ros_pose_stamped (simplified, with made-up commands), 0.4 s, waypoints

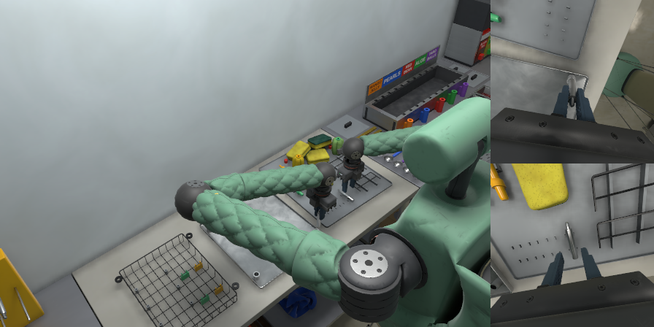R 605 -343 869, 1 0 -100, -4 -100 0, 34. L 547 -114 913, 0 1 -100, -100 -1 0, 15. Base. Camera -216 740 2171, 62 -43 -66, -61 -79 -6
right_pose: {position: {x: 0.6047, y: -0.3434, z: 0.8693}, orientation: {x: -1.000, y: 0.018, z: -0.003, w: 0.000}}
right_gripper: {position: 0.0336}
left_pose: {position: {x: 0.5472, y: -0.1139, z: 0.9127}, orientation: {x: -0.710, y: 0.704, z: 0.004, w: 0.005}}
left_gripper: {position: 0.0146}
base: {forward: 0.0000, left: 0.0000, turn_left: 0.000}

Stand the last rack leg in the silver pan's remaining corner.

right_pose: {position: {x: 0.6053, y: -0.3433, z: 0.8642}, orientation: {x: -1.000, y: 0.019, z: -0.001, w: 0.001}}
left_pose: {position: {x: 0.5479, y: -0.1120, z: 0.9095}, orientation: {x: -0.711, y: 0.704, z: 0.004, w: 0.005}}
left_gripper: {position: 0.0000}
